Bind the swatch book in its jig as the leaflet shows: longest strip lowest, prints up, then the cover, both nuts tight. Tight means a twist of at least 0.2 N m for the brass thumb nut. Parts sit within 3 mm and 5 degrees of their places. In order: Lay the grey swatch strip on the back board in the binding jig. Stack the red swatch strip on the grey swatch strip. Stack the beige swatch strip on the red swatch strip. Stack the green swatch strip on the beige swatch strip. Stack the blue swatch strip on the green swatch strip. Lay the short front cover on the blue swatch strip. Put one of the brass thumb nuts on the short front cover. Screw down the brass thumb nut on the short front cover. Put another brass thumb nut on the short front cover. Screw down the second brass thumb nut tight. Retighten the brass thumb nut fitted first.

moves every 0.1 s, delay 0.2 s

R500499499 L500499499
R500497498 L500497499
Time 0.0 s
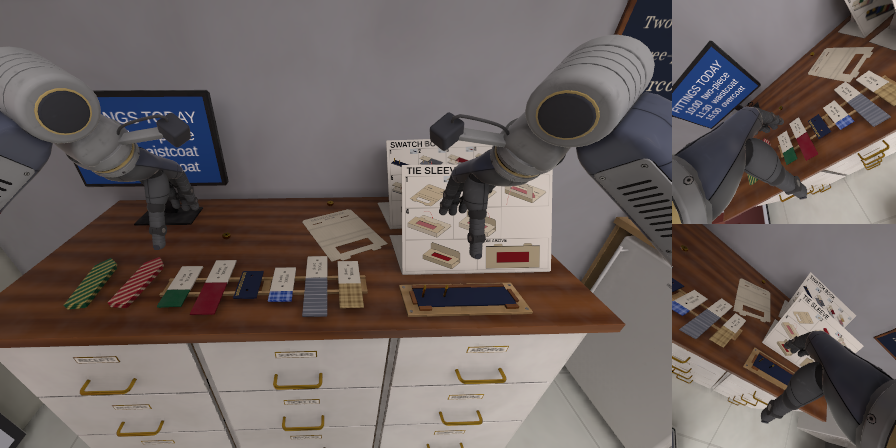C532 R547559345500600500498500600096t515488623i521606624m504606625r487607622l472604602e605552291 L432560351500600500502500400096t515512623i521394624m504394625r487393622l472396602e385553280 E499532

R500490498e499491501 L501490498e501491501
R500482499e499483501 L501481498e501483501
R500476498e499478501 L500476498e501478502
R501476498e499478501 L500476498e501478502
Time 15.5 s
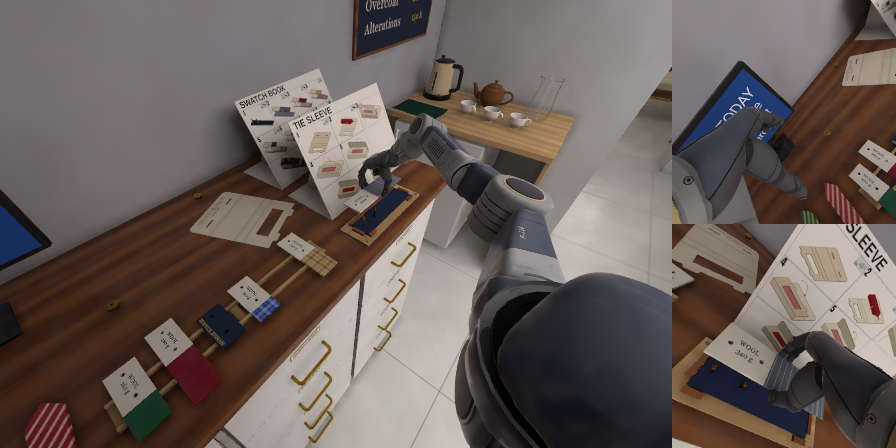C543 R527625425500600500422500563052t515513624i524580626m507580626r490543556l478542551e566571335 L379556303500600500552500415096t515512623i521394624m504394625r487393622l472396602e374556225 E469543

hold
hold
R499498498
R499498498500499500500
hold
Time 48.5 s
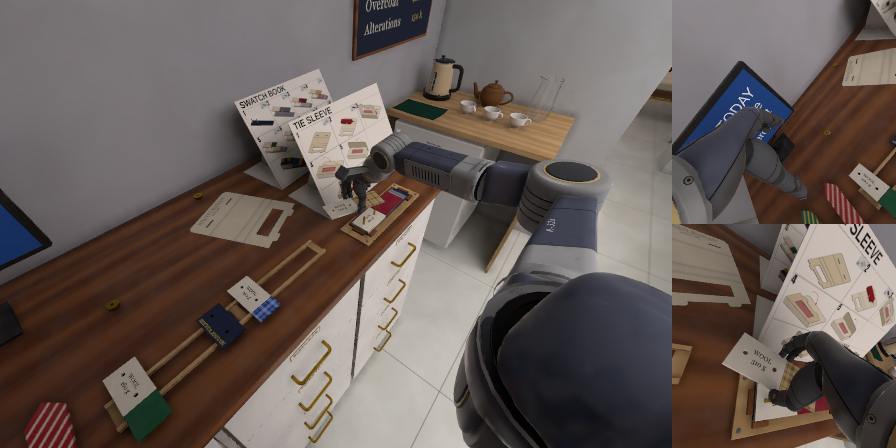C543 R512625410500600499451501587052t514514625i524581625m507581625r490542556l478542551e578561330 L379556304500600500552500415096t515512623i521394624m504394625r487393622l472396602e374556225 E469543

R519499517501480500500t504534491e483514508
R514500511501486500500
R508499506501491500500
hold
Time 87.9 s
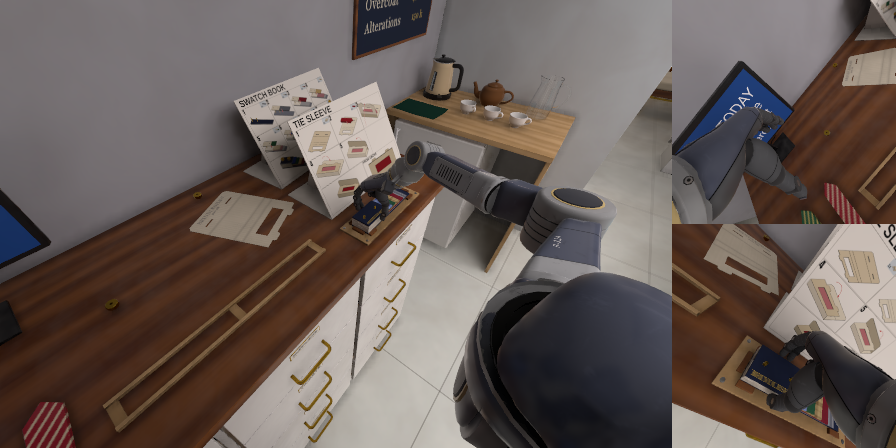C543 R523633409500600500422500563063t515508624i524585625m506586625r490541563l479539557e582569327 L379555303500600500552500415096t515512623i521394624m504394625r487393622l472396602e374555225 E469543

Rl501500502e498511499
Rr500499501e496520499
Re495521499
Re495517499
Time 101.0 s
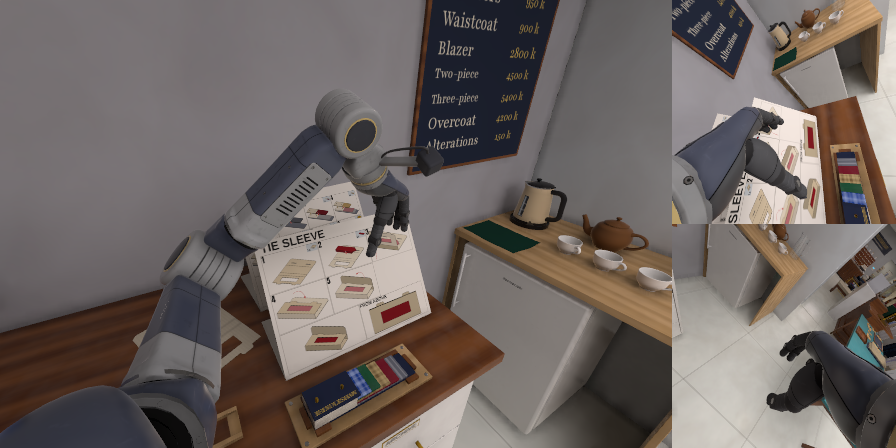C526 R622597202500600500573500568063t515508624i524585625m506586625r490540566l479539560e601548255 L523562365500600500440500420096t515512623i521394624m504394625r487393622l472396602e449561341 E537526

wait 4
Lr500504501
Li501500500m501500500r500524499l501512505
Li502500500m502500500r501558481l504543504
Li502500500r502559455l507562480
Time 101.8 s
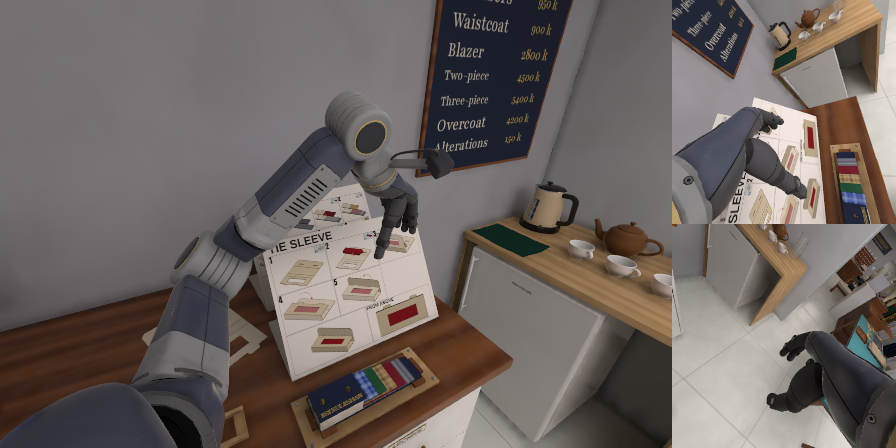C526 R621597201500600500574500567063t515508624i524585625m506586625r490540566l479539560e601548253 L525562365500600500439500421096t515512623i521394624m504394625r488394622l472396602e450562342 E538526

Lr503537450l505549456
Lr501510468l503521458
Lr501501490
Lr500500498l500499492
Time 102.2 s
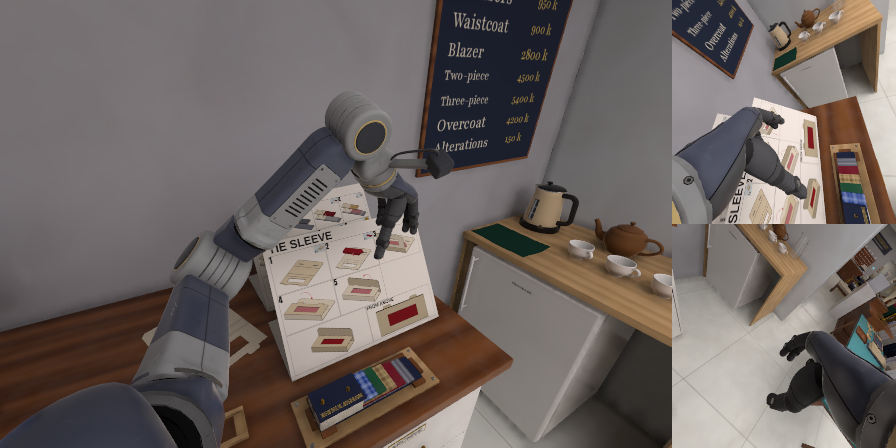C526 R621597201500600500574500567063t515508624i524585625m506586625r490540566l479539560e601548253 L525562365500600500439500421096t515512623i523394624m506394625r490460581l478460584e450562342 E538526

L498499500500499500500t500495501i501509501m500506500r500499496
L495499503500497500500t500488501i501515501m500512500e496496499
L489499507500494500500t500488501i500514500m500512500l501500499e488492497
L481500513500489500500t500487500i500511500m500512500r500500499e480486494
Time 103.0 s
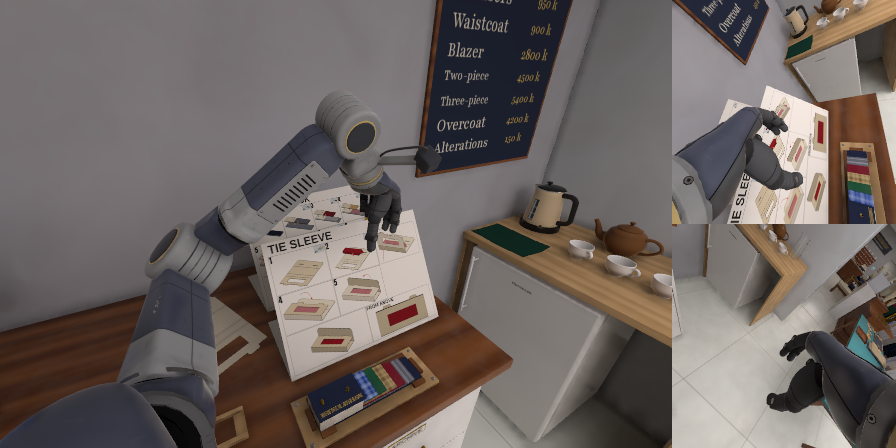C526 R621597200500600500574500567063t515508624i524585625m506586625r490540566l479539560e601548253 L518562371500600500453500412066t515495624i524415625m506412625r490460567l479461560e443557339 E538526

L449500539501466500500t500497500m500505500e494501498
L446500538500465500500t500497500e497500499
L445501535500466500500t499500500m500501500e499499500
L444505532501467501500t500493499i500504499m500504499r500500498l500500499e497499499
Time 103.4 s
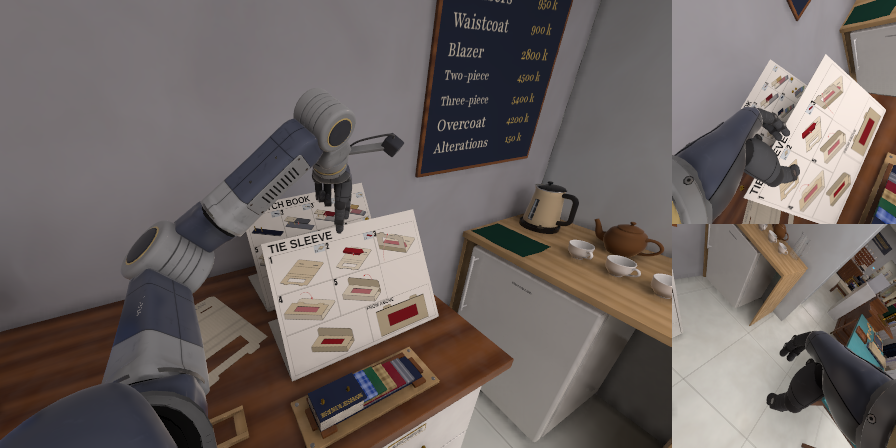C526 R621597201500600500574500567063t515508624i524585625m506586625r490540566l479539560e601548253 L498561388500600500498500400047t515485624i524424625m506422625r490460567l479461560e437556337 E538526

L443511530501469501500t500499500i500501500m500501500r500500499l500499500e493500497
L442518527500474501500t500499500i500499500e489505495
L441526524500480501500r500500501l500500501e486510495
L440535522501485501500
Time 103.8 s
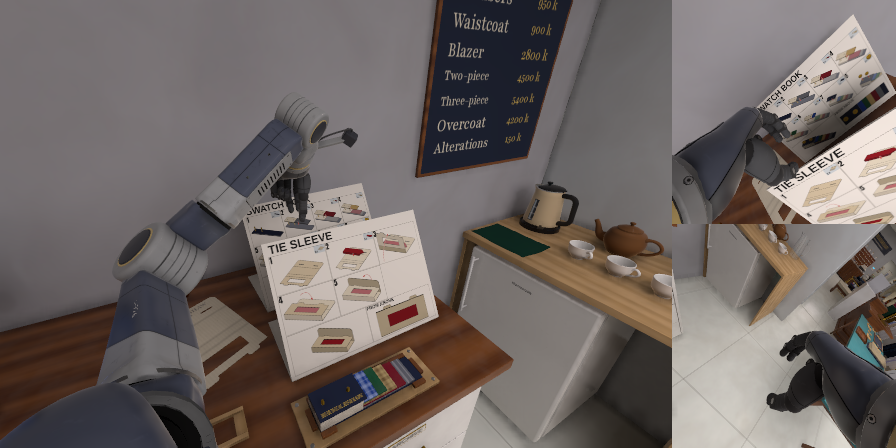C526 R621598201500600500574500567063t515508624i524585625m506586625r490540566l479539560e601548253 L473564403501600500546499411039t515480624i524427625m506426625r490460565l479461559e435556336 E538526

L439541518501491500500
L437546514501496500500
L436548512e475527484
L436548509e477526482
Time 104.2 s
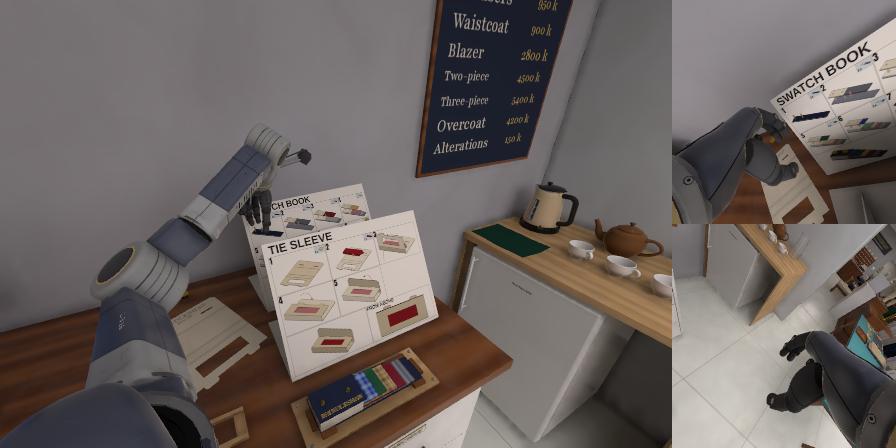C526 R621598200500600500574500567063t515508624i524585625m506586625r490540566l479539560e601548253 L447579413500600499565499424042t515482624i524425625m506425625r490460566l479461560e427564333 E538526

L436548506e481525483
L436548504e484521484
L437547503
L442544501
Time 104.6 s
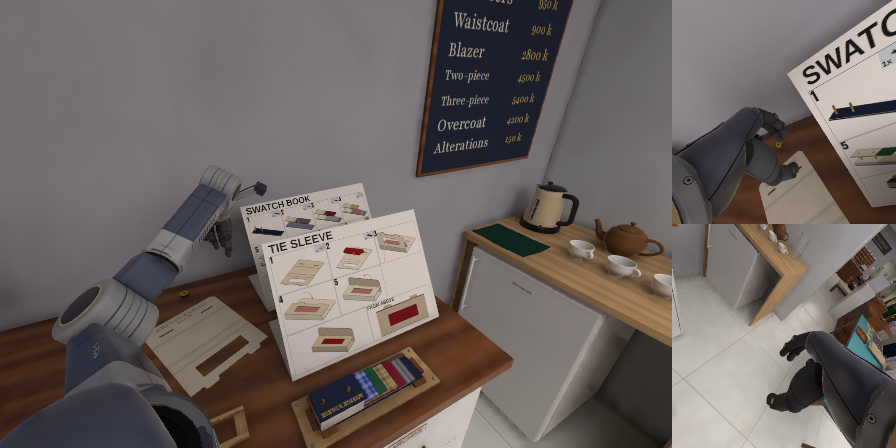C526 R622597201500600499574500567063t515508624i524585625m506586625r490540566l479539560e601548253 L419600417500600500566499425042t515482624i524425625m506425625r490460566l479461560e417575325 E538526

L451539500
L462531500
L473523500
L485514500
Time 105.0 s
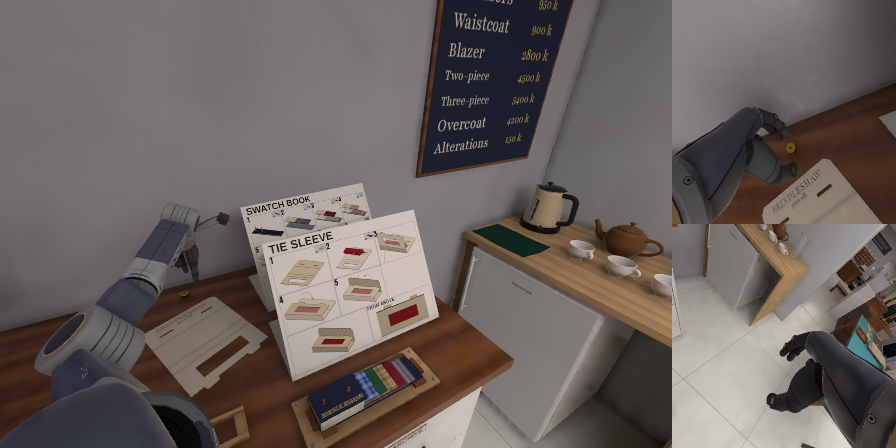C526 R622597201500600499574500567063t515508624i524585625m506586625r490540566l479539560e602548253 L394620418501600500566499425042t515482624i524425625m506425625r490460566l479461560e414582320 E538526

L493507499
L498502499
hold
hold
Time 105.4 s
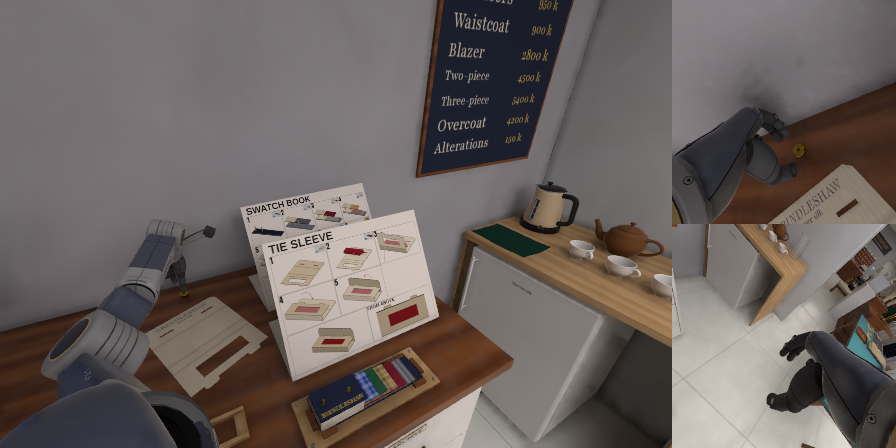C526 R622597201500600499574500567063t515508624i524585625m506586625r490540566l479539560e602548253 L385628419500600500566500425042t515482624i524425625m506425625r490460566l479461560e415584321 E538526

hold
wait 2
L501498497
hold
hold
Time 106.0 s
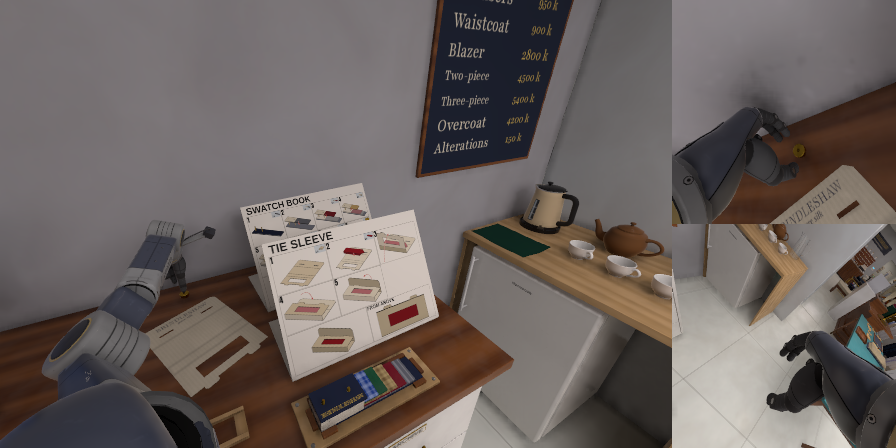C526 R622597201500600499574500567063t515508624i524585625m506586625r490540566l479539560e601548253 L385628419500600500566500425042t515482624i524425625m506425625r490460566l479461560e415584321 E538526

hold
L500501501t500495500i500504500m500505500
L499504503
L500510502t500499500i500501500m500501500
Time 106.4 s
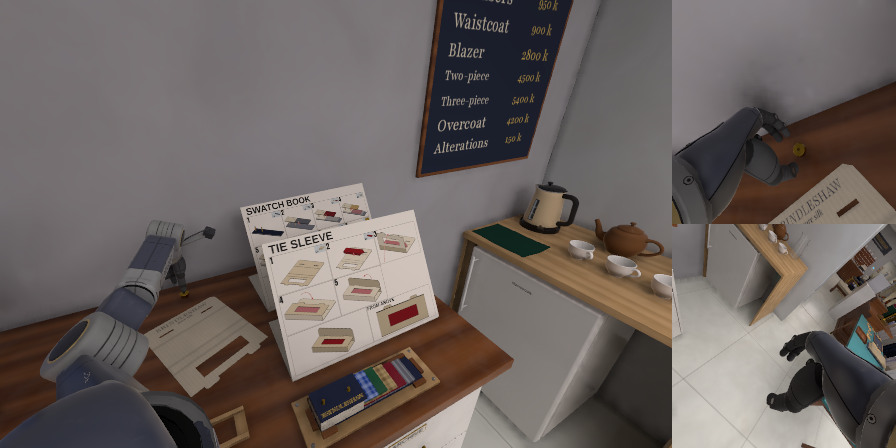C526 R622597201500600499574500567063t515508624i524585625m506586625r490540566l479539560e601548253 L385628419500600500566500425042t515482624i524425625m506425625r490460566l479461560e414584320 E538526

L500515500t500496499i500502500m500502499r500500499l500500499
L500517499t500499500m500501500r500500499
L500516499t500496500m500503500
L500511499t501491498i499504499m500505499r500500497l501500498
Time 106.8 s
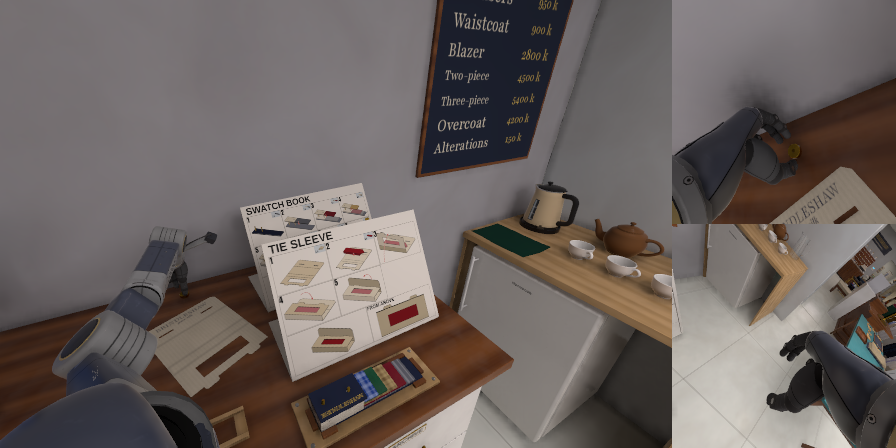C526 R622597201500600499574500567063t515508624i524585625m506586625r490540566l479539560e601548253 L385634420500600500566500425033t515477624i524428625m506429625r490460566l478461560e416585322 E538526

L500507498t500498500i500503500m501503500r500500501l501500500
Lt500498500i500509500m501504500
Lt499500501m500503501r500500502
Li500504500m500504500
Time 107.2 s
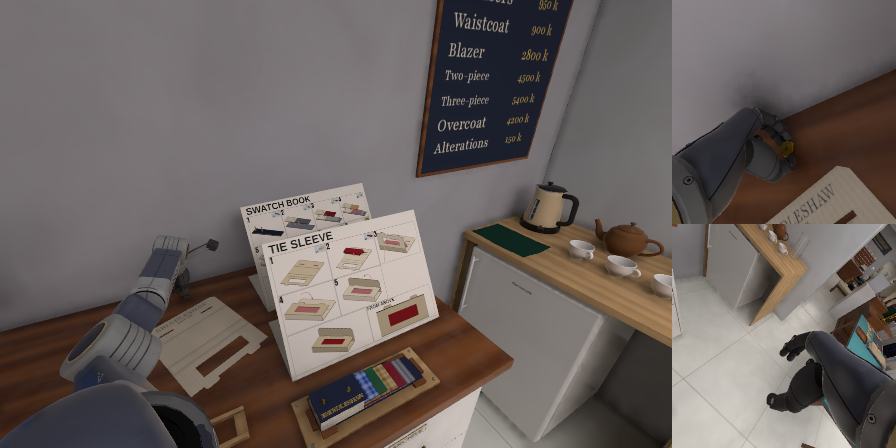C526 R622597201500600499574500567063t515508624i524585625m506586625r490540566l479539560e601548253 L385639420500600500566500425024t515472623i523432625m506433625r490460565l479461559e418587322 E538526

Lt500502500i500498500m500505500
Lt501497499i500502499m500501499r500500499
Lt501491498i499505499m500502499r500500497l500500498
Lt501493499i499504499m500500499
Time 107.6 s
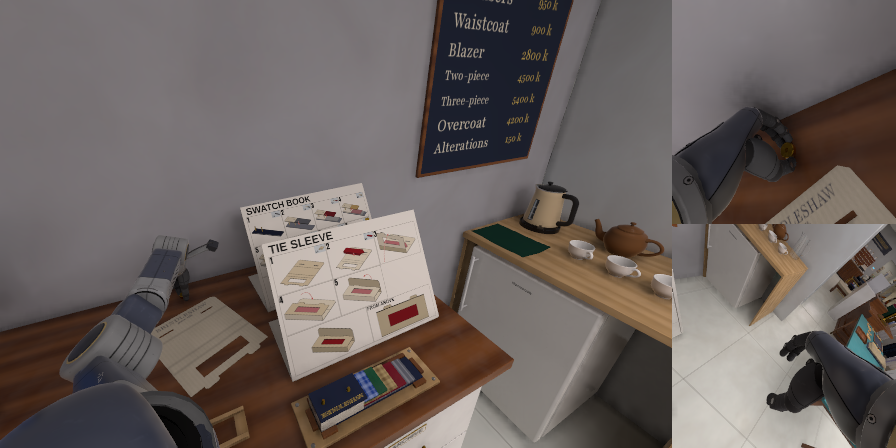C526 R622597201500600499574500567063t515508624i524585625m506586625r490540566l479539560e601548253 L385639420500600500566500425022t515474624i524436625m507437625r490460566l479461559e418587322 E538526

Lm500501499r500500497l501500497
L500495498t500494499i499504499m500502499r500500497
L501489497t501492498m500503499r500500497l501499498
L504480492500499500500r500500497l500500498
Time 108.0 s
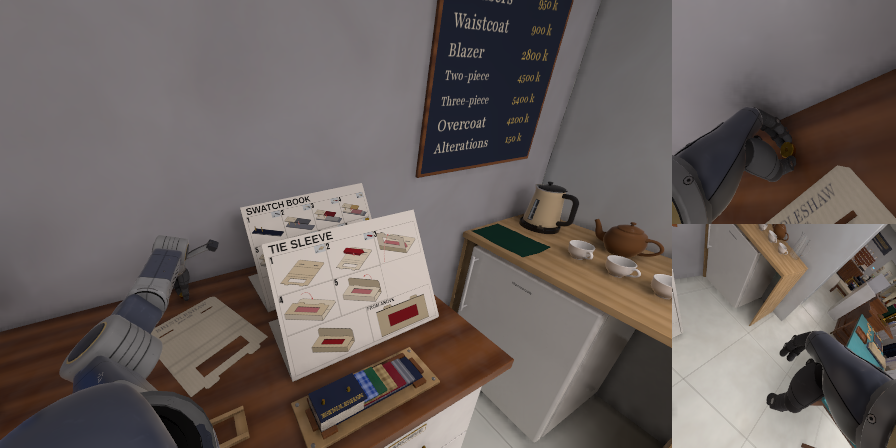C526 R622597201500600499574500567063t515508624i524585625m506586625r490540566l479539560e601548253 L385639420500600500566500425020t515472624i523437625m507437625r490460563l479461557e418587322 E538526

L508472486t501491498i500506499m499504499r500500497l500500498e484495487
L512463477500499500500m499505499l500500498
L516457467500498500500t501489497i499507498r500499498l500499498
L521458457500497499500t501488497i499508498m500505498r500499498l500499498
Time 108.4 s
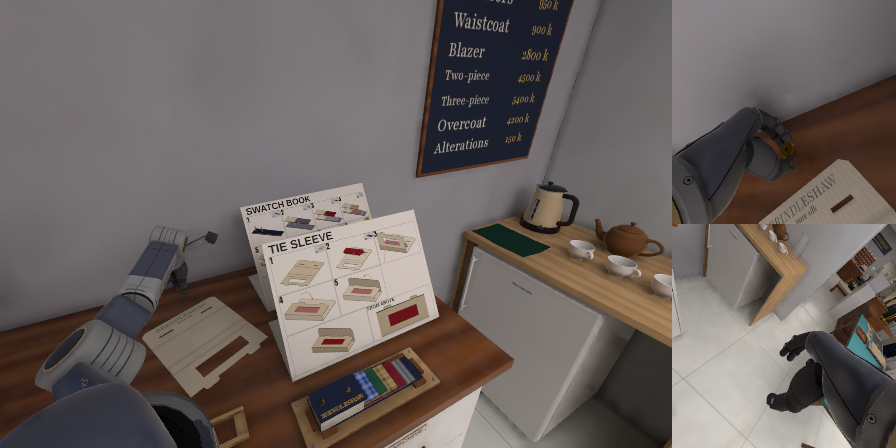C526 R622597200500600499574500567063t515508624i524585625m506586625r490540566l479539560e602548253 L387629416500600500567500426019t515471624i524437626m506437625r490460559l479461554e413586318 E538526

L526464450499497499500t501487497m500505498
L527474449499497500500r499499499l500499499e484506471
L525483452499497499500e487505474
L521492459499498499500t501487496r500499499l500499499e492507479
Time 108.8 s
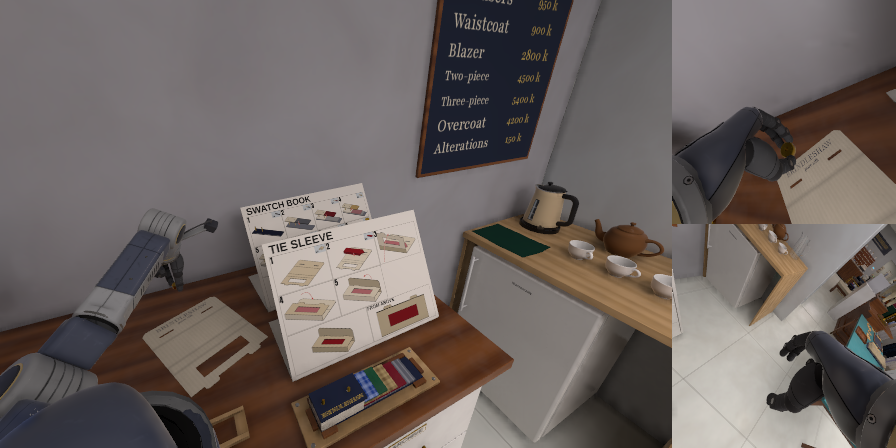C526 R622597201500600499574500567063t515508624i524585625m506586625r490540566l479539560e602548254 L397613398499600501570501429018t515471624i524438626m506438625r490459557l479459552e404588306 E538526

L517497467499498499500e495507484
L512499478
L507500486i498508497r499498499
L503500493t501490497i498507497m500504498
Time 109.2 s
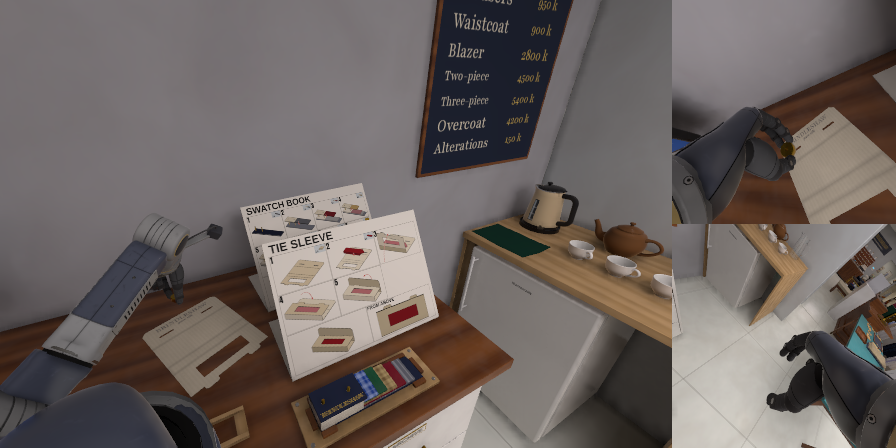C526 R622597201500600499574500567063t515508624i524585625m506586625r490540566l479539560e601548254 L405609382500600501573501431018t515471624i525438626m506438625r490458556l478458551e400591296 E538526

Lt501492498i498506498m500503499
Li499505498
hold
hold
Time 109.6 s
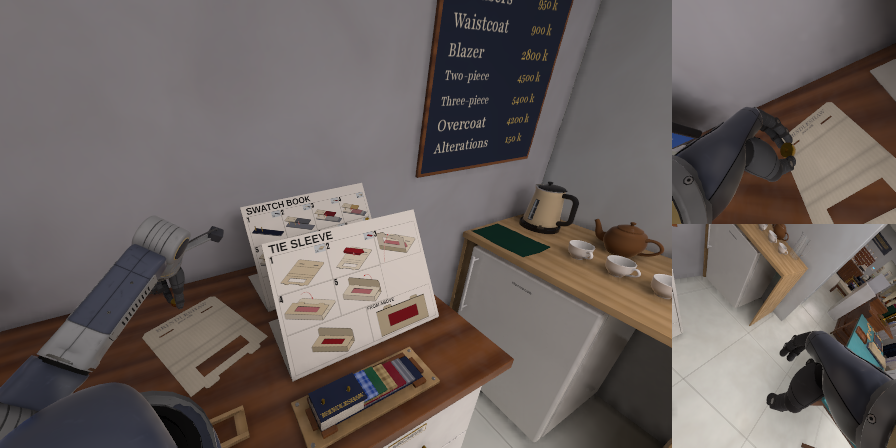C526 R622597201500600499574500567063t515508624i524585625m506586625r490540566l479539560e601548254 L406610380500600500572500431018t515471624i524438625m506438625r490457556l478458551e399592294 E538526

hold
R500498498 L500496498
R500491498e500492501 L500490498e500491501
R500483499e499483501 L500482499e500482501
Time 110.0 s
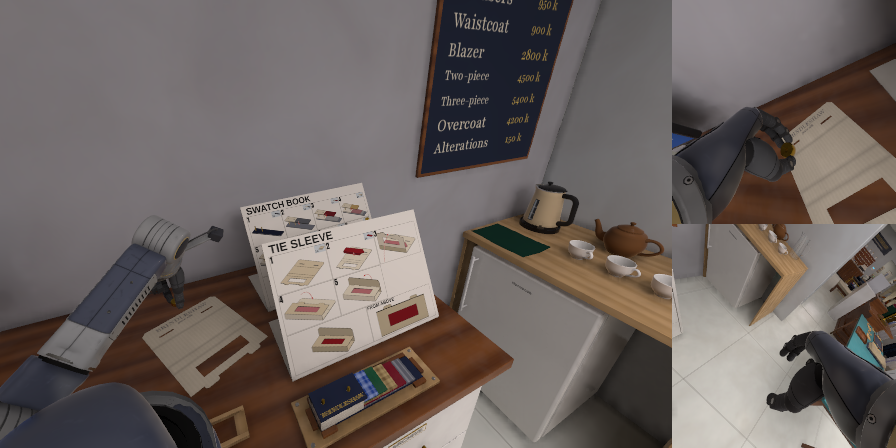C526 R622597201500600499574500567063t515508624i524585625m506586625r490540566l479539560e601548254 L406610380500600500572500431018t515471624i524438625m506437625r490457556l478458551e400592294 E538526

R500477499e499478501 L500476499e500478502
R500477498e499479501 L500476498e500478502
R500479498e500480500 L500478498e500480501
R500482498e500481501 L500481498e501481500
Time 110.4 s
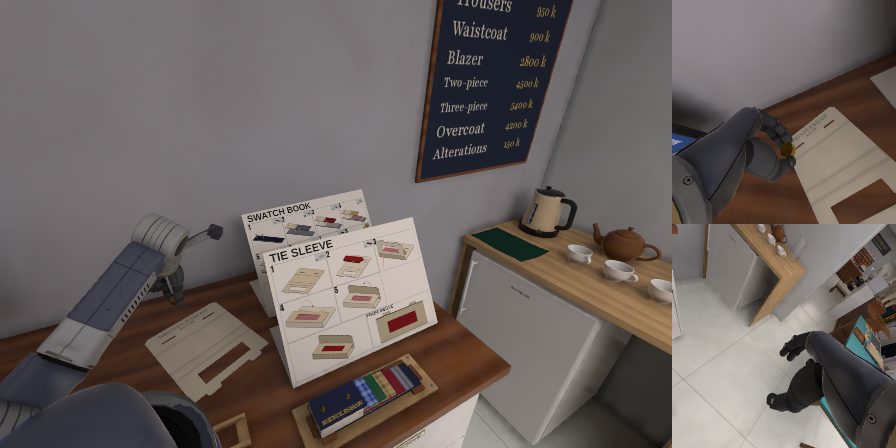C526 R622596201500600499574500567063t515508624i524585625m506586625r490540566l479539560e601549254 L406608380500600500572500431018t515471624i524438625m506437625r490457556l478458551e399592295 E538526

R500488499e500485501 L501488498e501485499
hold
L500499499
hold
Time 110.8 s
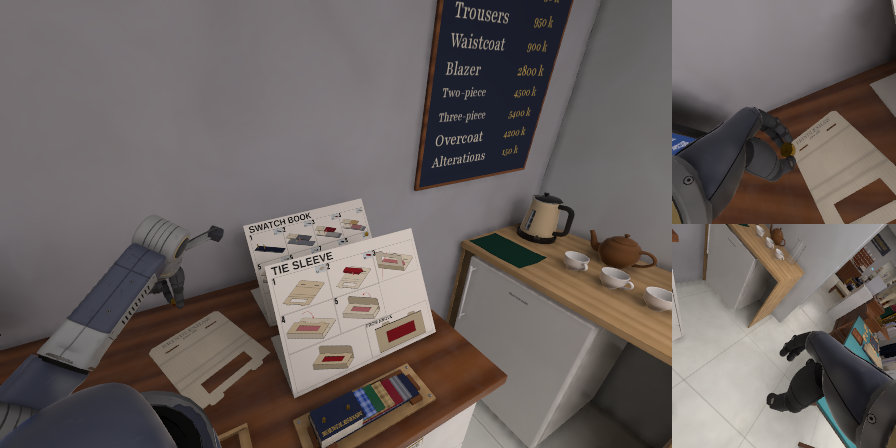C526 R622597201500600500574500567063t515508624i524585625m506586625r490540566l479539560e601549254 L406610380500600500572500431018t515471624i524438625m506437625r490457556l478458551e399592294 E538526

hold
R500500498
hold
L502498499 B500500501
L505499501 B499500503
L507499503500501500500 B498500506
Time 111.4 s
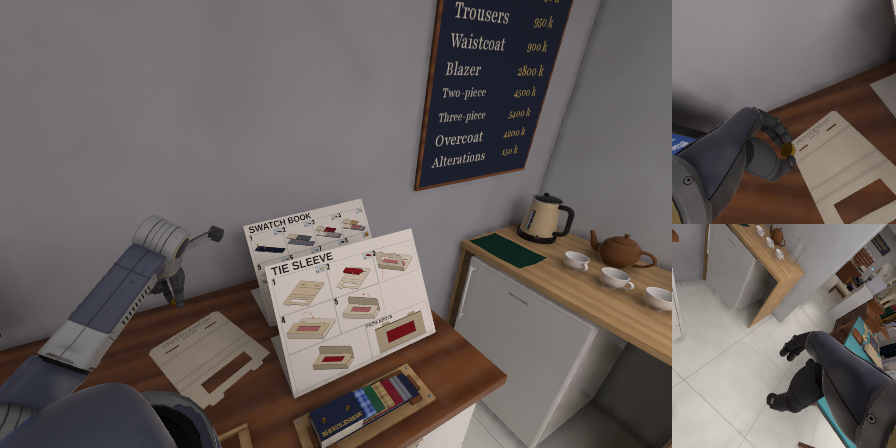C526 R622597201500600499574500567063t515508624i524585625m506586625r490540566l479539560e601548254 L406610380500600500572500431018t515471624i524438625m506437625r490457556l478458551e400592294 E538526

L509499504500502500500 B498500508
L512499506500502500500 B498500509
L514499507500502500500 B497500510
L517499508500503500500 B497500512
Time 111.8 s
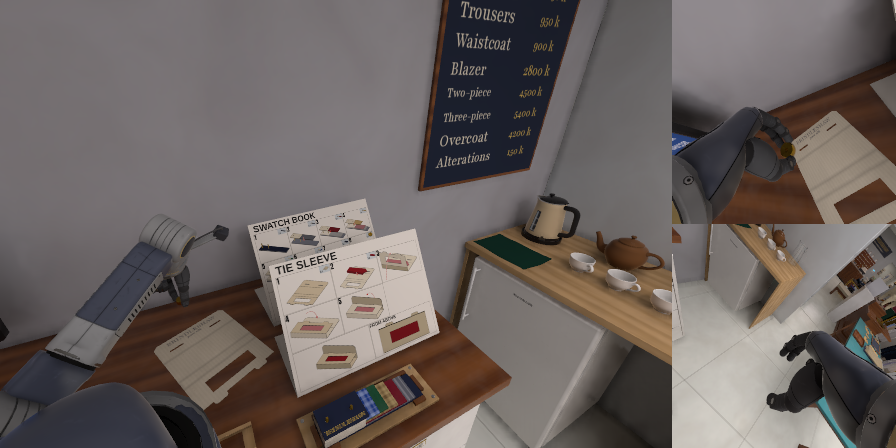C526 R622597201500600499574500567063t515508624i524585625m506586625r490540566l479539560e601548254 L409610381500600500571500430018t515471624i524438625m506437625r490457556l478458551e400591297 E538526

L518499509500503500500 B496500514
L521499510500503500500 B496500515
L523499511501503500500e507495515 B495500516
L524499511501504500500 B495500518
